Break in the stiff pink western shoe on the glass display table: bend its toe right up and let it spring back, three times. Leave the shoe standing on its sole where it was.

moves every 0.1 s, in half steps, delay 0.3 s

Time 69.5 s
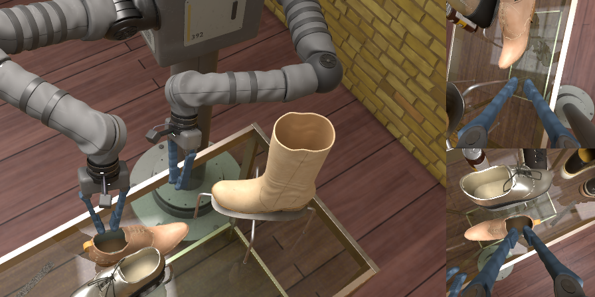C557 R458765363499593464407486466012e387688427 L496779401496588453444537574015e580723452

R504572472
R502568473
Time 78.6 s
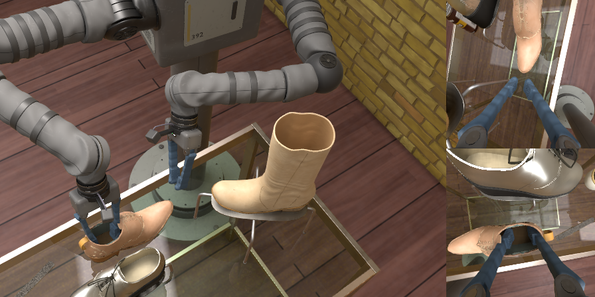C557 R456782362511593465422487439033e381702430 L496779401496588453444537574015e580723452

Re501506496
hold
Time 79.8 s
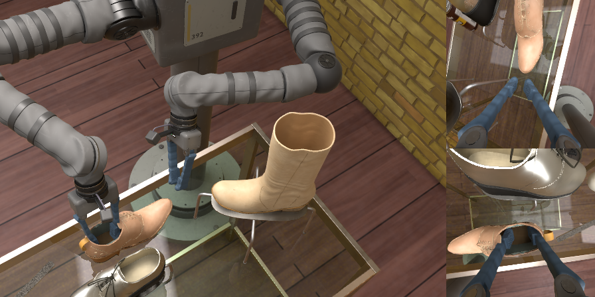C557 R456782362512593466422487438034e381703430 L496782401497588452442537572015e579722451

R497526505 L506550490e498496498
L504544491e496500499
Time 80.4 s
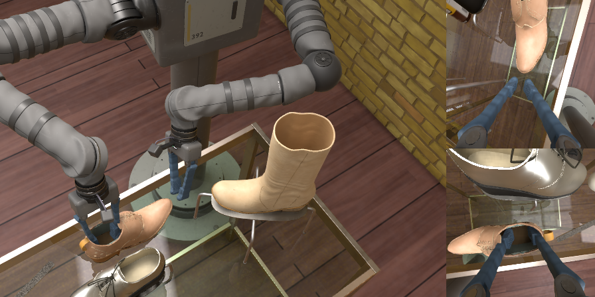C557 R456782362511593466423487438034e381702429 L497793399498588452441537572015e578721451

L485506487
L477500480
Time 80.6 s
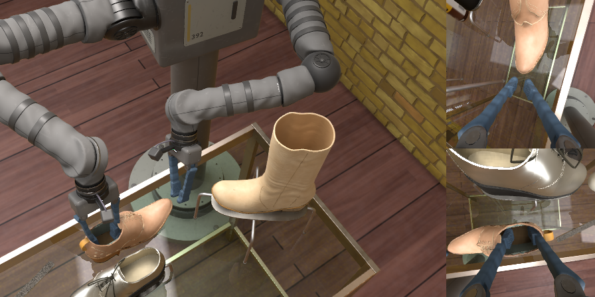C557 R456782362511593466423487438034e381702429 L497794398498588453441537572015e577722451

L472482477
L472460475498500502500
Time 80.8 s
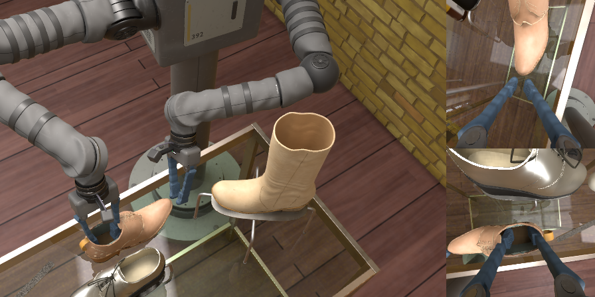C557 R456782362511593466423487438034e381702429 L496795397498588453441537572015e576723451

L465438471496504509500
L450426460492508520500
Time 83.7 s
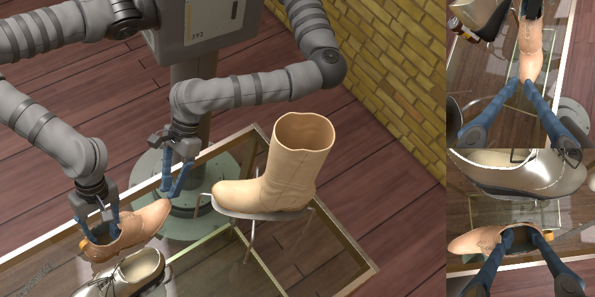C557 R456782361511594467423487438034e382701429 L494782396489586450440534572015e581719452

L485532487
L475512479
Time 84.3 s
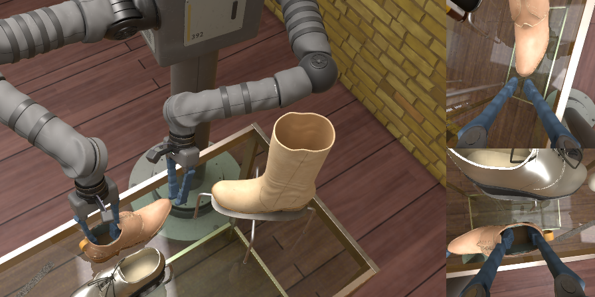C557 R456782361511594467423487438034e382701429 L495795396498588453441537571015e574722451

L440426450488512529500
L429434440485514536500
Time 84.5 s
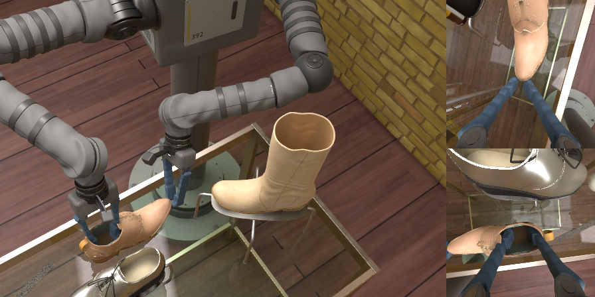C557 R456782361511594467423487438034e382701429 L493792395498588453441537572015e572720450

L420450434484514538500
L417464432486512538500e486562503
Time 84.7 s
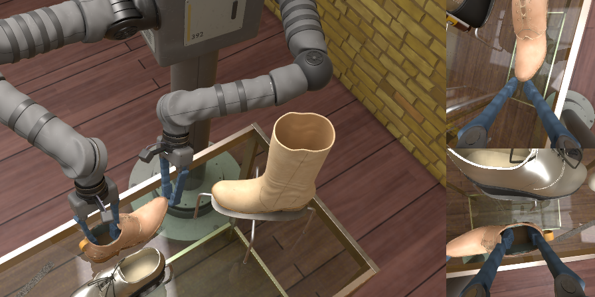C557 R456782361511594467423487438034e382701429 L490786392493587451440535572015e573720450

L423480437487510534500
L433490447490508527500
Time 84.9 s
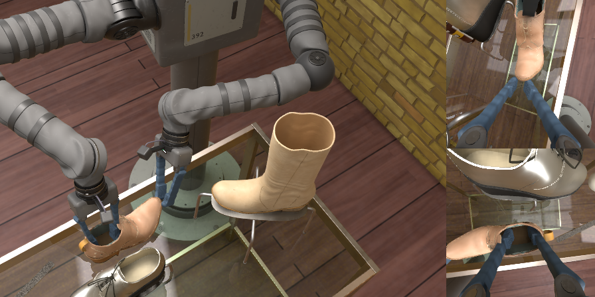C557 R456782361512594467423488437034e382702429 L485781388483584449440532573015e574722451

L451494462492504518500
hold
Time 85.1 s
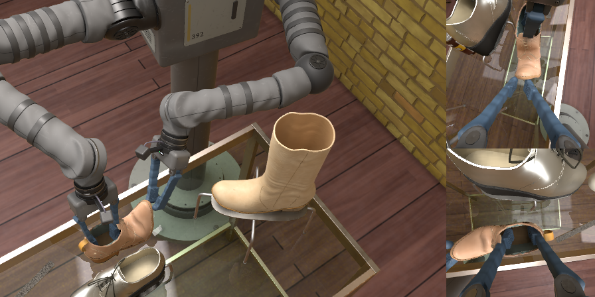C557 R456782361511594467423487437034e382702429 L479778383474581447439529574015e573727451

hold
L486496493
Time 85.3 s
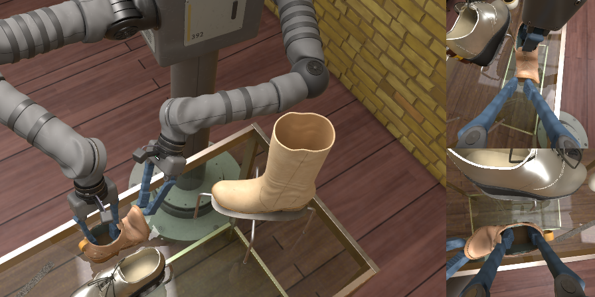C557 R456782361512594467423487437034e381702429 L475778380467577446439527575014e571730451

hold
hold
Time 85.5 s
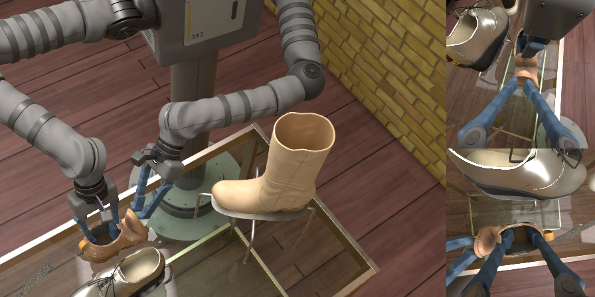C557 R456782361512594467423487437034e381702429 L473778378466576445439526575015e571731451

L504472509498500500500
L522454526500500498500
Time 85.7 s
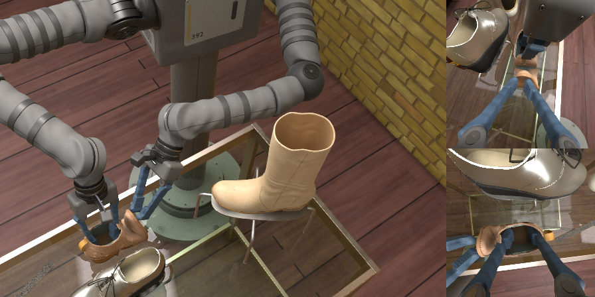C557 R456782361512594467423487437034e381702429 L473778378465576445439526575015e570731451

L547450545502498491500
L570468558506494482500
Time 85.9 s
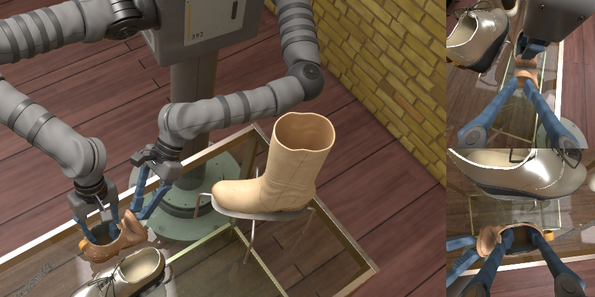C557 R456782361512594467423487437034e381702429 L473778378465576445439526574015e571731451

L590506566510490473500
L596540573513488466500
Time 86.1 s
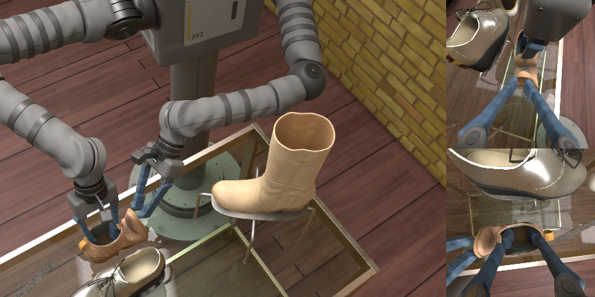C557 R456782361512594467423487437034e381702429 L475774381466576445439527575015e574727451

L592572572514486462500
L580594564514486462500
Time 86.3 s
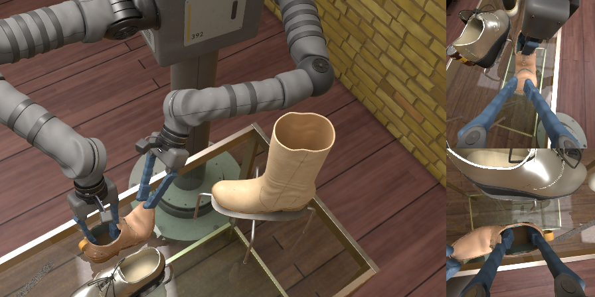C557 R456782361511594467423487438034e382701429 L480772385470578445439528574015e578723451

L562602548512488469500
L542596532509492475500
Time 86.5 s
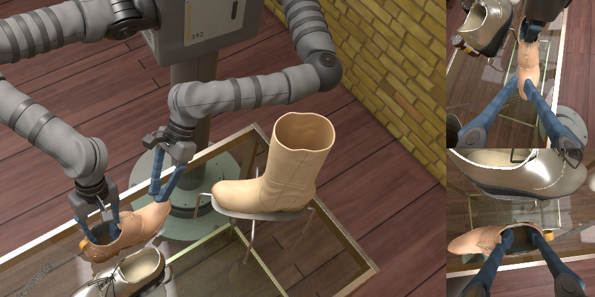C557 R456782361511594467423487437034e382701429 L488775391479582447439531573015e581719452

L519576512507494484500
L500554498
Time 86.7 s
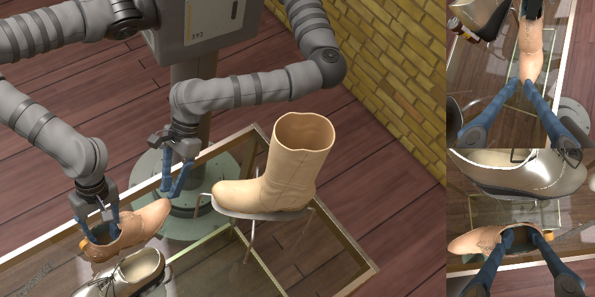C557 R456782361511594467423487437034e382701429 L494782396489586450440535572015e580719452

L484532485
L475514479
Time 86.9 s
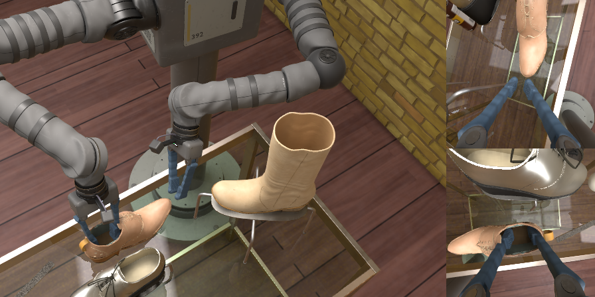C557 R456782361511594467423487437034e382701429 L497790398495587451441537572015e579720451

L470488476e470504494
L470462476498500502500
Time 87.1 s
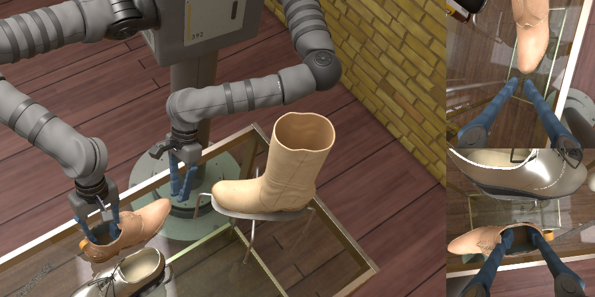C557 R456782361511594467423487437034e382701429 L497794398498588452441538571015e577722451

L465440471496504511500
L454426461492508520500
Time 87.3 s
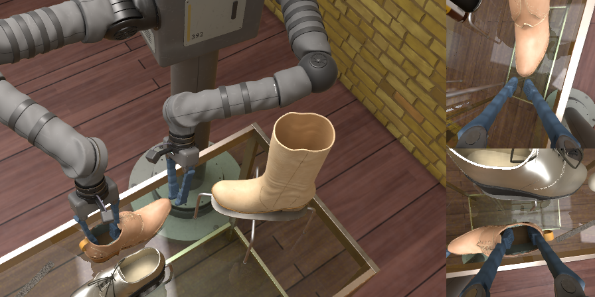C557 R456782361511594467423487437034e382701429 L495795396498588452441538571015e574722451

L442428451490512529500
L430434442487512536500
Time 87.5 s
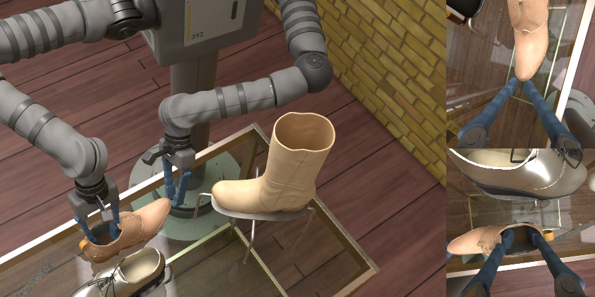C557 R456782361511594467423487437034e382701429 L493792395498588452441537571015e573721450

L423450437486512538500
L420464436486512538500
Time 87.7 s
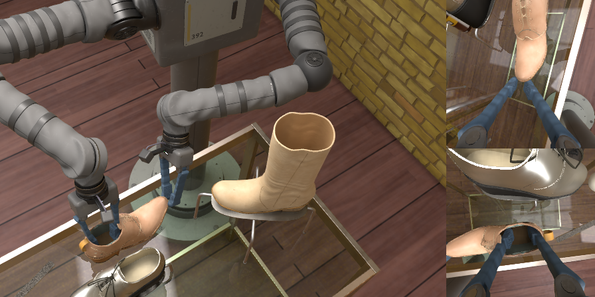C557 R456782361511594467423487437034e382701429 L490786392493587451440535572015e573721450

L425478441487510532500
L433488449488508527500
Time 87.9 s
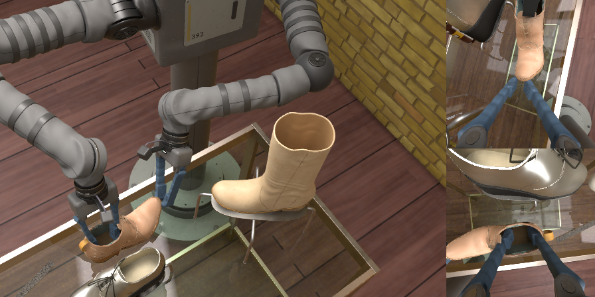C557 R456782361512594467423487437034e382702429 L485781388483584449440532573015e574723451

L453494463
hold
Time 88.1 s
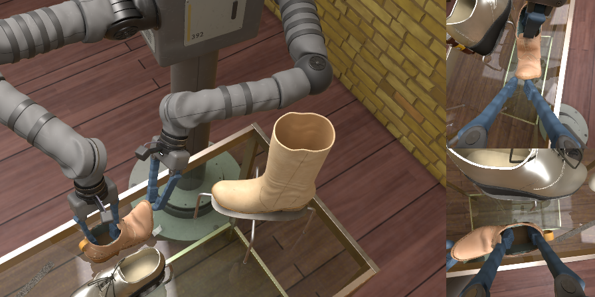C557 R456782361512594467423487437034e381702429 L479779383474581447439529574014e573727451

hold
L489494494
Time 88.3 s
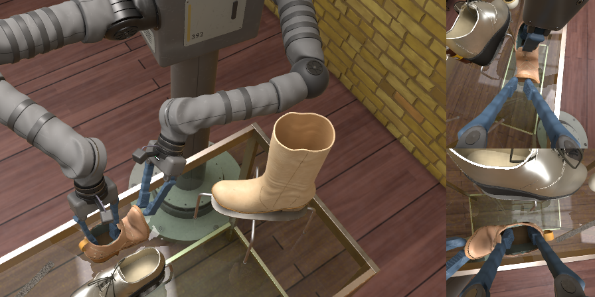C557 R456782361512594467423487437034e381702429 L475778380468577446439527574014e571730451

hold
hold
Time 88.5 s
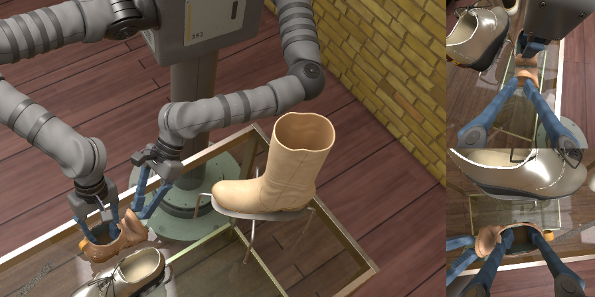C557 R456782361512594467423487437034e381702429 L473778378466576445438526574015e570731451

L494492499
L507472511
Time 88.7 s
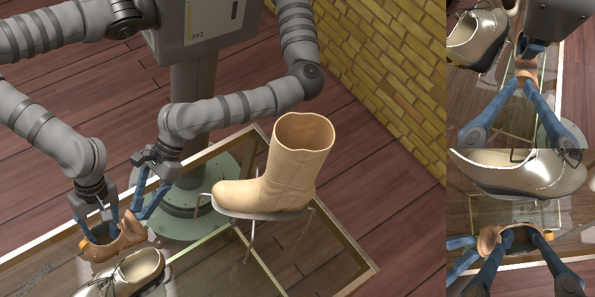C557 R456782361512594467423487437034e381702429 L473778378466576445438526574015e570731451

L524454525500500498500
L549454544504498489500
